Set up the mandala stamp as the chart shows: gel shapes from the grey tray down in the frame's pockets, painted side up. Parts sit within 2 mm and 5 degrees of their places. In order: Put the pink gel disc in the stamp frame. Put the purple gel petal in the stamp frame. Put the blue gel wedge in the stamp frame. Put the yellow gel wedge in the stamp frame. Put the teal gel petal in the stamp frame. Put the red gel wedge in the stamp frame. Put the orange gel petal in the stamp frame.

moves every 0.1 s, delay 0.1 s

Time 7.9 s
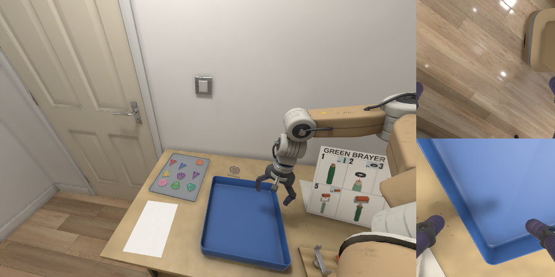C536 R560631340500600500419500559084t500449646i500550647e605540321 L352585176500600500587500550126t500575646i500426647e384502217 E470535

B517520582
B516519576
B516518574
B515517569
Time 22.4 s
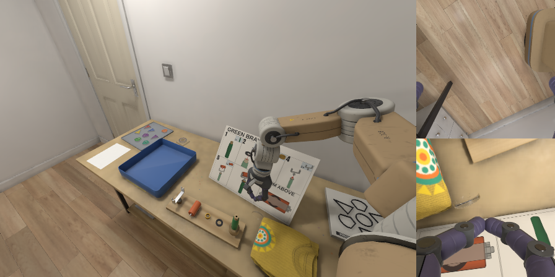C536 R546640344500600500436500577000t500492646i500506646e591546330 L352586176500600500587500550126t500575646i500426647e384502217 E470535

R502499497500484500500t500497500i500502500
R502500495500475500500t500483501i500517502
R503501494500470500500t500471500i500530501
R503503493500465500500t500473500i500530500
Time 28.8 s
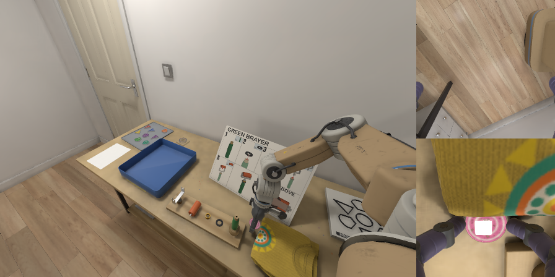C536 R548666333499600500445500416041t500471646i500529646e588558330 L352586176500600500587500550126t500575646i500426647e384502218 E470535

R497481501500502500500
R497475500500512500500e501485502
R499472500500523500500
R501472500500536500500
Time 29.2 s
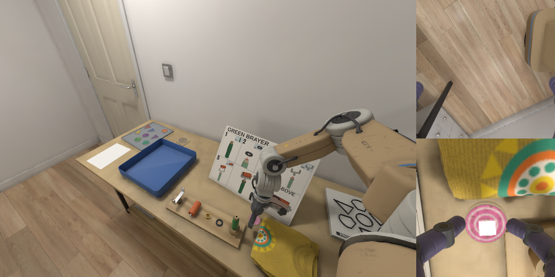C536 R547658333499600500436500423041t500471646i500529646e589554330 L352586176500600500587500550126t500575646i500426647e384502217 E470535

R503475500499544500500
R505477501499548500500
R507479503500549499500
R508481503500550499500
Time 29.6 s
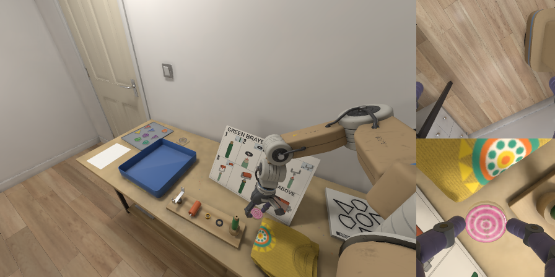C536 R548648334499600500404499474041t500471646i500529646e593550328 L352586176500600500587500550126t500575646i500426647e384502217 E470535

R508483503500548500500e508493496
R508486502500543500500e506492497
R507490501500533500500
R504494500500519500500
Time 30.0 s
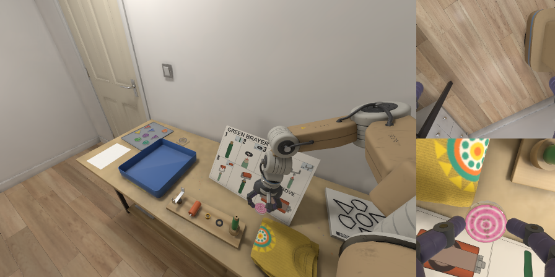C536 R551642335500600501407500536041t500471646i500529646e597547326 L352586176500600500587500550126t500575646i500426647e384502218 E470535

R502497500500508500500
hold
hold
B499499500
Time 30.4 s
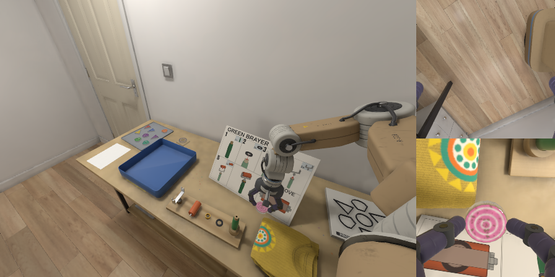C536 R552641335500600500412500547041t500471646i500529646e598546326 L352586176500600500587500550126t500575646i500426647e384502218 E470535

B493495499
B481488497
B468480494
B459474492
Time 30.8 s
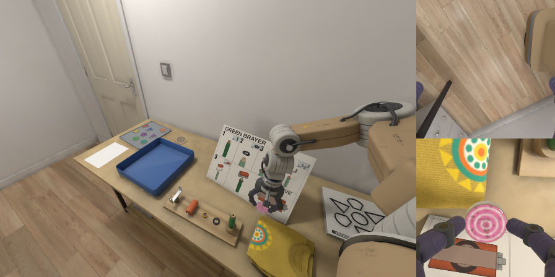C536 R553641334500600500412500547041t500471646i500529646e598546326 L352586176501600500587500550126t500575646i500426647e384502217 E470535

B455470492
B456471492
B461474493
B471481495
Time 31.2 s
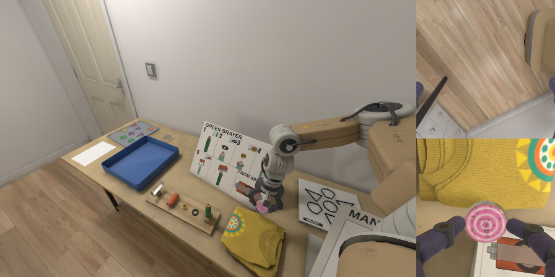C536 R551641335500600501412499547041t500471646i500529646e595546327 L351585176500600500587500550126t500575646i500426647e381502218 E470535

B483489497
hold
hold
hold
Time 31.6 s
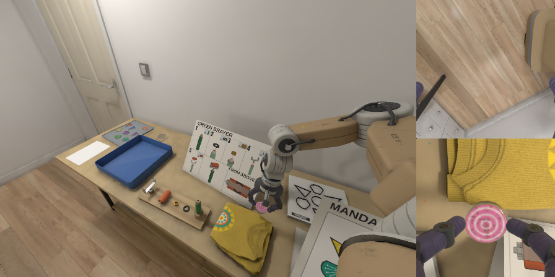C536 R551641336500600501412500547041t500471646i500529646e597546326 L351586176500600500587500550126t500575646i500426647e383502218 E470535

hold
hold
hold
hold
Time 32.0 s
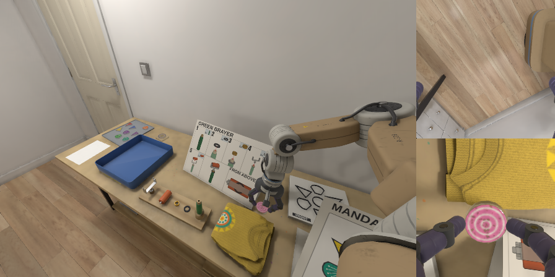C536 R552641335500600501412500547041t500471646i500529646e598546326 L352586176500600500587500550126t500575646i500426647e384502218 E470535

hold
R510500502500501500500
R522502506500503500500
R537505511500504500500
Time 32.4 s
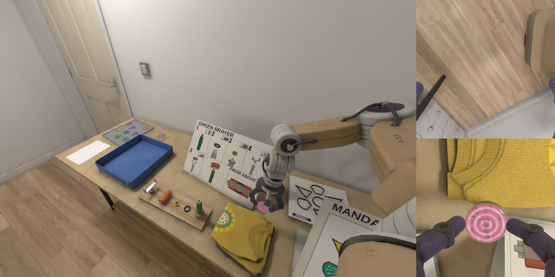C536 R555642336500600500412500548041t500471646i500529646e599546325 L352586176500600500587500550126t500575646i500426647e384502217 E470535

R546507514500505500500
R552508516500505500500
R554508516500506500500
R553508516501506500500
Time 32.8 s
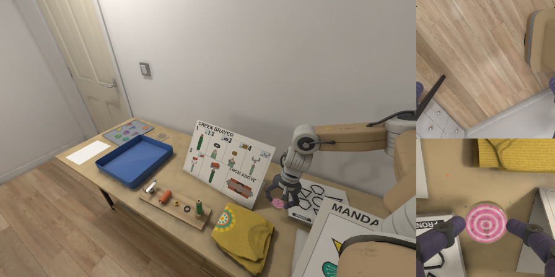C536 R573645342500600500416500554041t500471646i500529646e609548317 L352586176500600500587500550126t500575646i500426647e384502217 E470535

R554508516501505500500
R554507515500505499500
R554507514500505499500
R554508513501506499500
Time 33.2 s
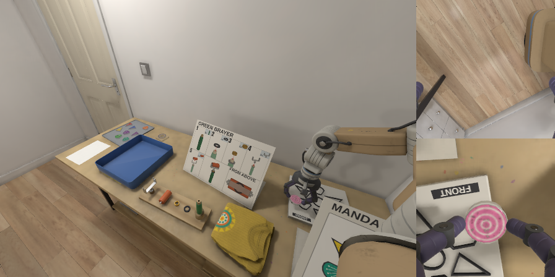C536 R595649349500600499420500560041t500471646i500529646e616548310 L352586176500600500587500550126t500575646i500426647e384502218 E470535

R556508512501506500500
R554509510501505500500
R551511509500505499500
R538514506500504499500
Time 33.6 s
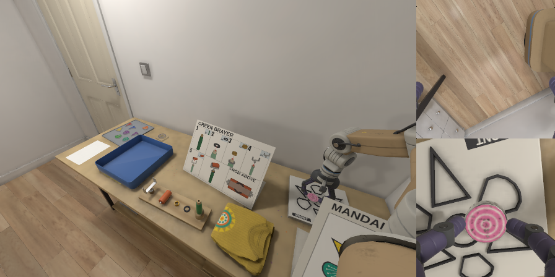C536 R618653354499600500425499566041t500471646i500529646e616550309 L351586176500600500587500550126t500575646i500426647e384502218 E470535

R523516504501503499500
R511511501501502499500
R503503500
hold
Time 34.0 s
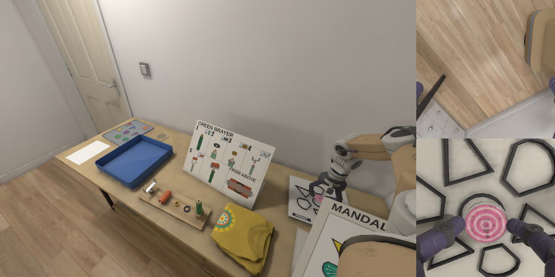C536 R626658356500600500428500569041t500471646i500529646e612554313 L351585176500600500587500550126t500575646i500426647e384502217 E470535

hold
hold
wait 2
R499498498
hold
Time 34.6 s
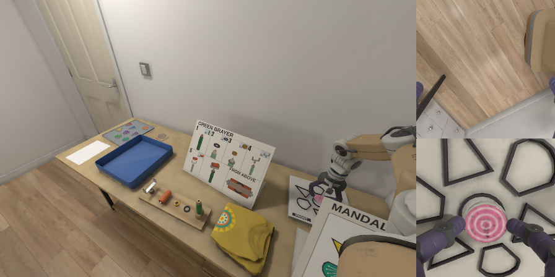C536 R626658356500600500428500569041t500471646i500529646e612554313 L351586176500600500587500550126t500575646i500426647e384502218 E470535

hold
hold
R502502498
R504504497
R503503497
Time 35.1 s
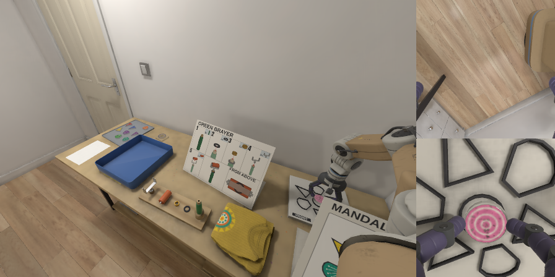C536 R626659355500600500428500569041t500471646i500529646e612554313 L351586176500600500587500550126t500575646i500426647e384502218 E470535

hold
hold
hold
R500499500
R499500500
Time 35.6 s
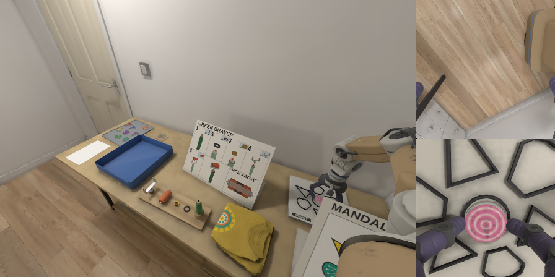C536 R627660355500600500428500569041t500471646i500529646e612555313 L351586176500600500587500550126t500575646i500426647e384502218 E470535

R499501499
R500501499
hold
hold
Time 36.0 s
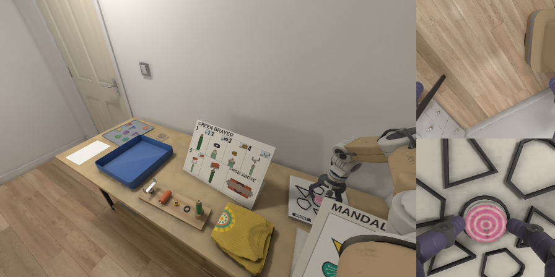C536 R627661355500600500428500569041t500471646i500529646e611555314 L351586176500600500587500550126t500575646i500426647e384502218 E470535

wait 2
R500498498
R500497498
hold
R500499499
hold
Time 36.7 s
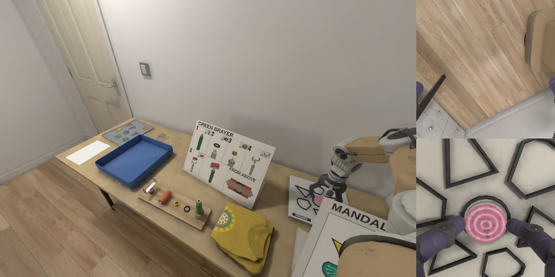C536 R627661355500600500428500569041t500471646i500529646e612555313 L351586176500600500587500550126t500575646i500426647e384502218 E470535

hold
hold
Rt500505499i500493499
Rt500500501i500499500
Rt500498500i500502500
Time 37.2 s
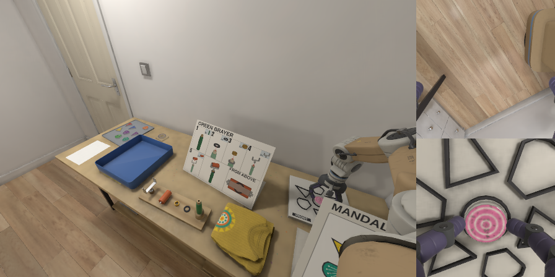C536 R627661355500600500428500569042t500471646i500529647e612555314 L351586176500600500587500550126t500575646i500426647e384502218 E470535

Rt500496500i500504500
Rt500496499i500504500
hold
Rt500498500
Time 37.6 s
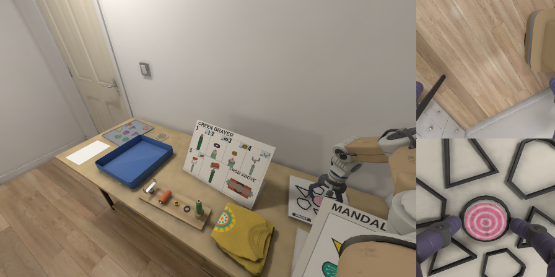C536 R627661355500600500428500569051t500466646i500533647e612555314 L351586176500600500587500550126t500575646i500426647e384502218 E470535

hold
Ri500501500
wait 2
R500492499t500505500i500495500
R498485498
R489475497500501500500t500505500i500495500
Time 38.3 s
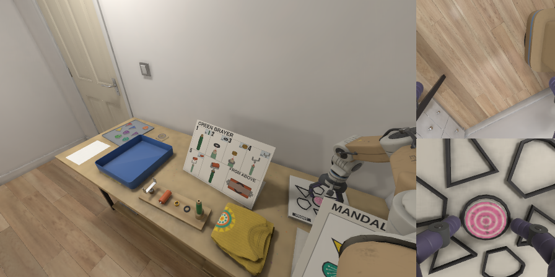C536 R627659355500600500428500569049t500467646i500532647e612555313 L352586176500600500587500550126t500575646i500426647e384502217 E470535

R478470495500503500500t500501500i500498500
R463474491500504500500t500509498i500488497
R452482488500504500500t500503500i500497500
R445486487500504500500t500509498i500489497
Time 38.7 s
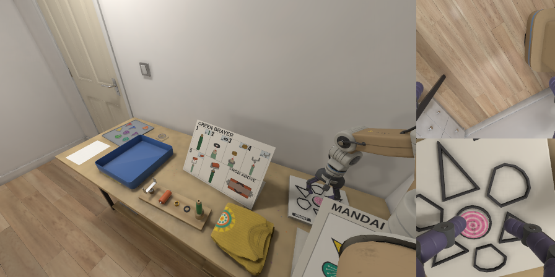C536 R616650353500600501431500572034t500474645i500524645e617549308 L351586176500600500587500550126t500575646i500426647e384502218 E470535

R444488487499505501500t500498501i500503501
R443489486499505501500i500504501
R444490484499505501500
R445489481500505501500t500498500
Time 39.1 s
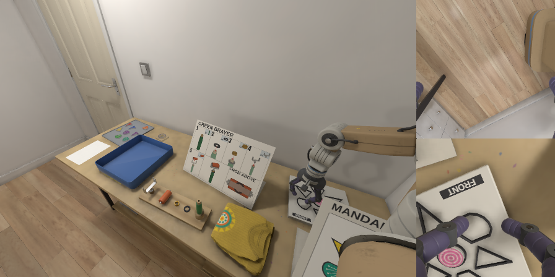C536 R593645348500600501436500577035t500474646i500525646e618548307 L351586176500600500587500550126t500575646i500426647e384502218 E470535

R448489479500505501500e487498516
R450489474499504500500e485497518
R455490471499504500500e483497519
R465492473499504501500
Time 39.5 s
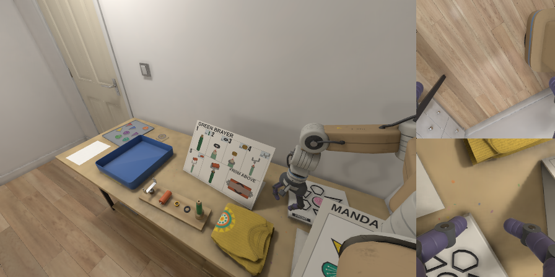C536 R572641339501600501441500581038t500472646i500527646e613548313 L352586176500600500587500550126t500575646i500426647e384502218 E470535

R476493478499503501500
R487496486499502501500
hold
hold
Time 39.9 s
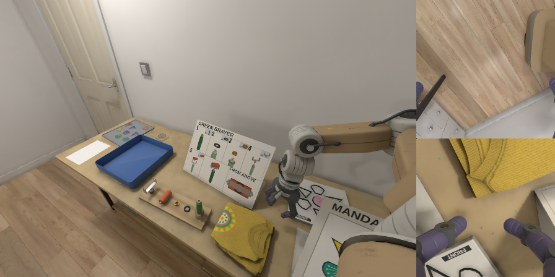C536 R564639331500600500444500583038t500472646i500527646e609547317 L352586176500600500587500550126t500575646i500426647e384502218 E470535

hold
R501499500500500500500
hold
B501500500
R500498499 B503501500
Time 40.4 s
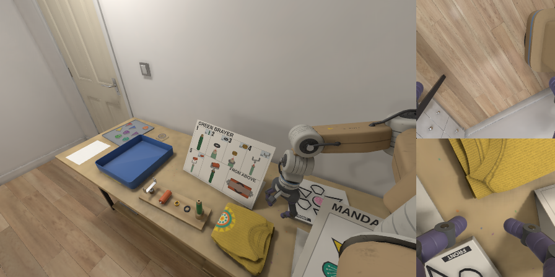C536 R564639331500600500444500583038t500472646i500527646e609547317 L352586176500600500587500550126t500575646i500426647e384502218 E470535

B506502501
B509504501
B511505501
R500499499 B514506502
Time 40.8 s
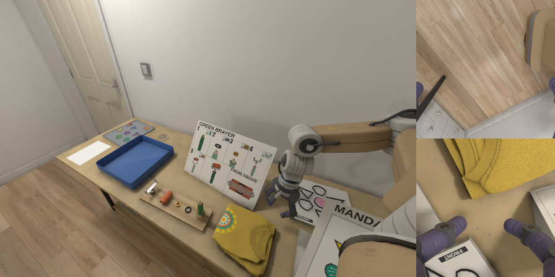C536 R563639332500600500444500583038t500472646i500527646e609547318 L351585176500600500587500550126t500575646i500426647e383502218 E470535

B517507503
B519508503
B522508502
B524509503
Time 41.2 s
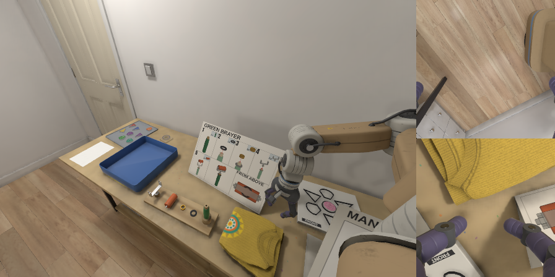C536 R563639331500600500444500583038t500472646i500527646e609547317 L351586176500600500587500550126t500575646i500426647e384502218 E470535

B527511503
B529512504
B531513504
B533513504
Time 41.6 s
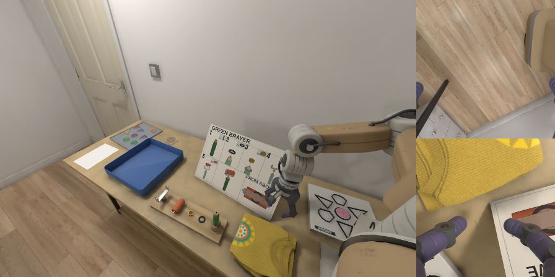C536 R563639331500600500444500583038t500472646i500527646e609547318 L351585176500600500587500550126t500575646i500426647e384502218 E470535

B536514504
B538515505
B540517505
B542517505
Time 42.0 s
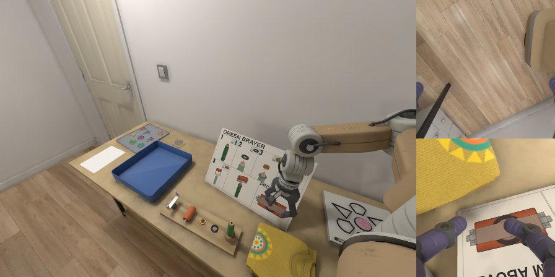C536 R563639331500600500444500583038t500472646i500527646e609547317 L351586176500600500587500550126t500575646i500426647e384502218 E470535

B543517505
B544518506
B546519506
B548519506
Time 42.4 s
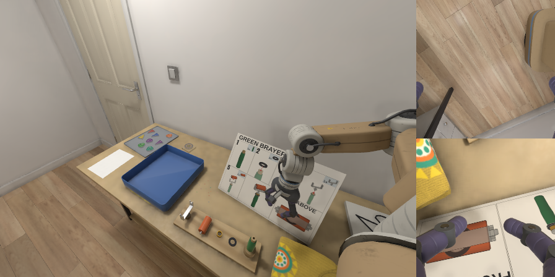C536 R564639331500600500444500583038t500472646i500527646e609547317 L352586176500600500587500550126t500575646i500426647e384502218 E470535

B549520506
B551521507
B551521507
L501499498 B552521506
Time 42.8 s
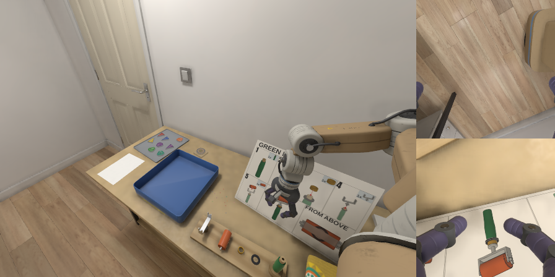C536 R563639331500600500444500583038t500472646i500527646e609547317 L351586176500600500587500550126t500575646i500426647e384502218 E470535

B553522506
B554522507
B555523507
B555522507
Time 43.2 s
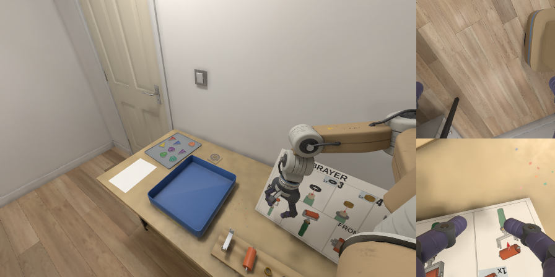C536 R563639331500600500444500583038t500472646i500527646e609547317 L352586176500600500587500550126t500575646i500426647e384502218 E470535

B556523507
B556523507
B557523507
B557523507
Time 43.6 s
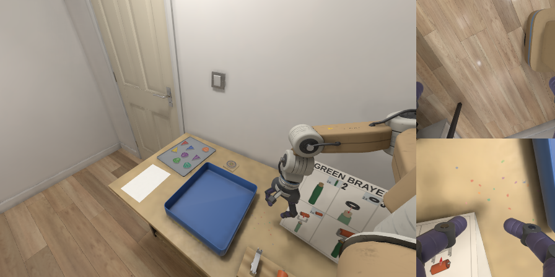C536 R564639331500600500444500583038t500472646i500527646e609547317 L352586176500600500587500550126t500575646i500426647e384502218 E470535

B556523507
B555523507
B556523507
B556523507
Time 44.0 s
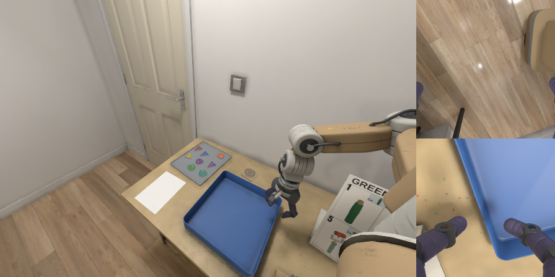C536 R564639331500600500444500583038t500472646i500527646e609547317 L352586176500600500587500550126t500575646i500426647e384502217 E470535

B555522507
B555522507
B553522507
B551521507
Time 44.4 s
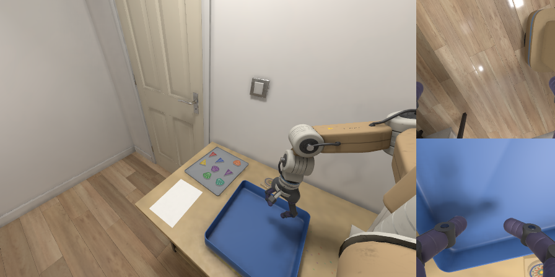C536 R564639331500600500444500583038t500472646i500527646e609547317 L352586176500600500587500550126t500575646i500426647e384502218 E470535

B550520506
B549520506
B548520506
B547519506
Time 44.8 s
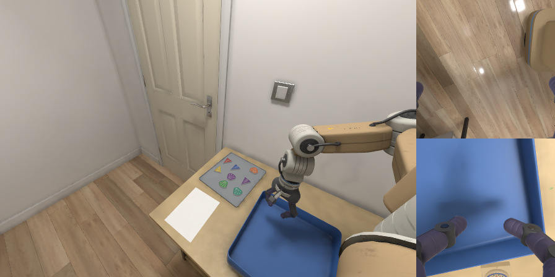C536 R564639331500600500444500583038t500472646i500527646e609547317 L352586176500600500587500550126t500575646i500426647e384502217 E470535

B546518506
B544518506
B542517505
B540516505
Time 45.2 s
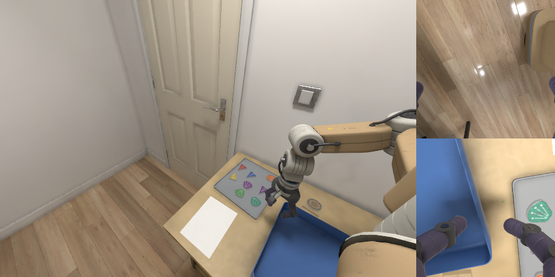C536 R564639331500600500444500583038t500472646i500527646e609547317 L352586176500600500587500550126t500575646i500426647e384502217 E470535

B539516505
B536515505
B534514504
B532513504
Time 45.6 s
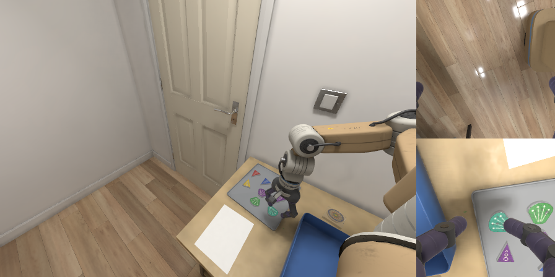C536 R564639331500600500444500583038t500472646i500527646e609547317 L352586176500600500587500550126t500575646i500426647e384502217 E470535

B530512504
B528511503
B525510503
B523509503
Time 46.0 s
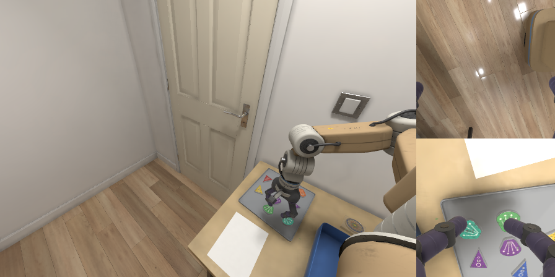C536 R564639331500600500444500583038t500472646i500527646e610547317 L352586176500600500587500550126t500575646i500426647e384502217 E470535

B521508503
B518508502
B515507502
B513505502
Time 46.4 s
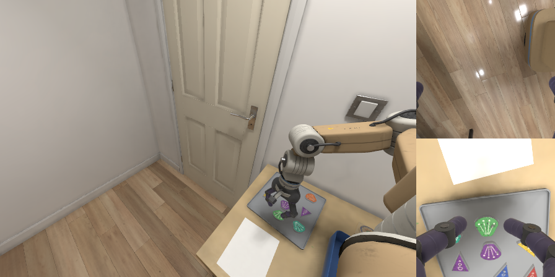C536 R564639331500600500444500583038t500472646i500527646e609547317 L352586176500600500587500550126t500575646i500426647e384502217 E470535

B511504501
B508503501
B505502501
hold
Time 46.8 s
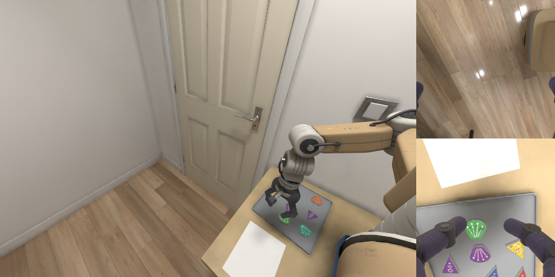C536 R564639331500600500444500583038t500472646i500527646e610547317 L352586176500600500587500550126t500575646i500426647e384502217 E470535

hold
hold
R508503503500503500500t500491500i500509500
R516507508500507500500
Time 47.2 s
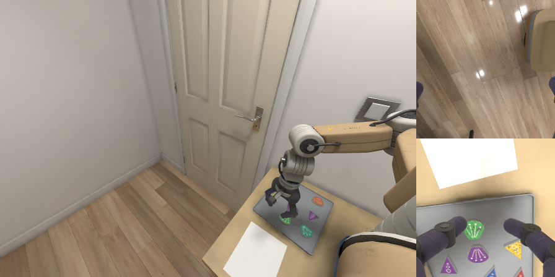C536 R564639331500600500444500583038t500472646i500527646e609547317 L352586176500600500587500550126t500575646i500426647e384502218 E470535

R526513514500510500500
R534517518500512500500
R540520521501513500500
R541521521501513500500
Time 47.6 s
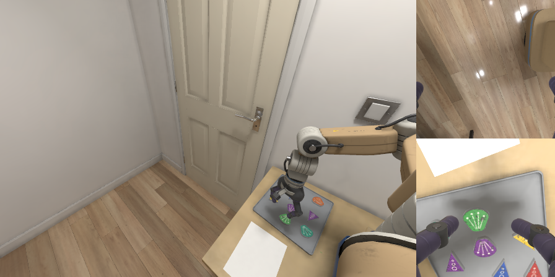C536 R573644337500600499455501589055t500464646i500535646e613548314 L352586176500600500587500550126t500575646i500426647e384502218 E470535

R540522520501513500500
R537523519501513500500
R528520515501511500500
R519516510501508500500
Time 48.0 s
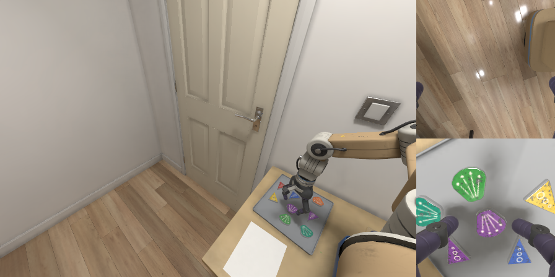C536 R589654345500600499473501596055t500464646i500535646e614550312 L352586176500600500587500550126t500575646i500426647e384502218 E470535

R510509504501505500500
R503502501
R500499499
hold
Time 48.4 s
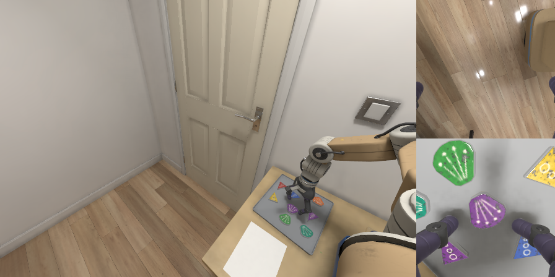C536 R594659348500600500480500598055t500464646i500535646e613552313 L352586176500600500587500550126t500575646i500426647e384502218 E470535

R500499499
R499504499
R499510499
R499513500
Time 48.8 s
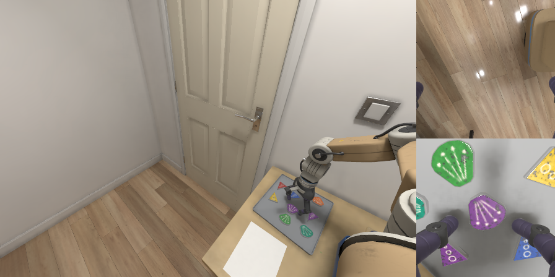C536 R594660348500600500480500598055t500464646i500535646e613552313 L352586176500600500587500550126t500575646i500426647e384502218 E470535

R500512500
R500508499
R500505498
hold
